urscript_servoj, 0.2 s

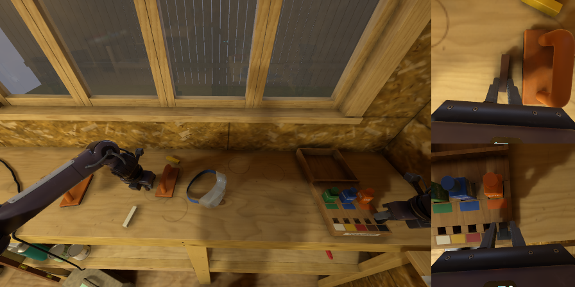R joints 74 99 -94 93 -56 2 86, 387 -578 1067, 25 -1 -97, -2 -100 1, 27. L joints 47 52 -55 88 -72 -29 103, 543 289 1018, 26 -3 -97, -13 -99 0, 16. Torso joints 929. Base. Head 0 43. Camera 138 -2 1646, 73 0 -68, 0 -100 0
servoj([1.2993, 1.7221, -1.6341, 1.6294, -0.9767, 0.0305, 1.5032]) # right
rq_move(193) # right
servoj([0.8189, 0.9098, -0.9539, 1.5366, -1.2507, -0.5082, 1.7912]) # left
rq_move(217) # left
set_torso([0.929])
set_base([0.000, 0.000, 0.0000])
set_head([-0.0014, 0.7511])

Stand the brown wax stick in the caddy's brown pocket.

servoj([0.8155, 0.9124, -0.9510, 1.5340, -1.2460, -0.4992, 1.7862]) # left
rq_move(224) # left
set_base([0.000, 0.000, -0.0003])
